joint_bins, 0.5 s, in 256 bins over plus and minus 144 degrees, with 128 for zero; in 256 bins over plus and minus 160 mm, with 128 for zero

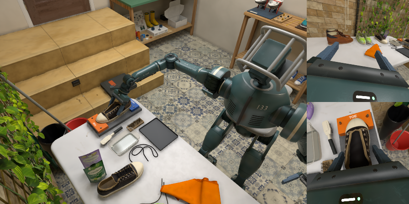R joints 112 95 -119 80 -82 43 -14, 461 -643 813, 63 -5 -77, -8 -100 0, 84. L joints -26 18 58 142 101 -64 136, 326 337 939, 88 -47 -7, -48 -87 -10, 110. Torso joints 252. Base. Camera 931 163 1759, -51 -50 -70, -69 72 -1

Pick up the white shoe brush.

130 128 135 129 125 136 131 102 128 128 128 128 128 128 128 255 128 128 128 128
